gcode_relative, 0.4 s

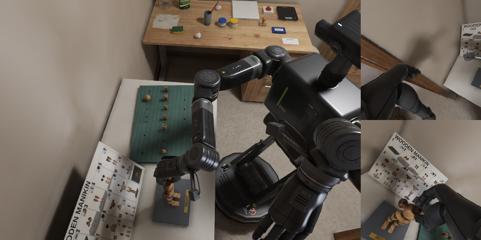R 597 22 282, 3 -2 -100, 87 -49 4, 14, tips 14 31 124, 24 60 126, 5 61 126, -10 43 56, -22 42 51. L 434 265 527, 0 0 -100, -87 -50 0, 96, tips 15 12 123, 21 -106 124, 4 -106 125, -13 -107 122, -28 -104 102. Base. Camera 649 271 1050, -22 -51 -83, -91 41 -1

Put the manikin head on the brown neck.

T1 G91 G1 X6.4 Y-31.0 Z29.5 A-0.1 B0.0 C-1.5 S54.8
T1 M100 (thumb) 0.9 -20.8 0.1
T1 M100 (index) 0.0 21.3 0.0
T1 M100 (middle) 1.0 20.8 0.0
T1 M100 (ring) 0.2 -2.4 7.4
T1 M100 (little) 0.4 -2.5 5.6
T2 G91 G1 X0.0 Y0.3 Z-0.1
